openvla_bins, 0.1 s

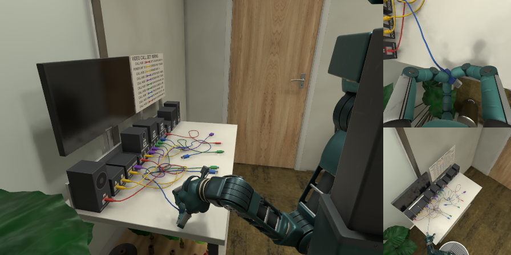R -29 265 668, -37 68 63, 63 68 -37, 11, tips 0 -6 129, 15 9 136, -15 9 137. Base. Camera 535, -1 -94 -35

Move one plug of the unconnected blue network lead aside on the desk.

128 127 131 128 135 130 1 128 128 128 128 128 128 128 128 128 128 128 128
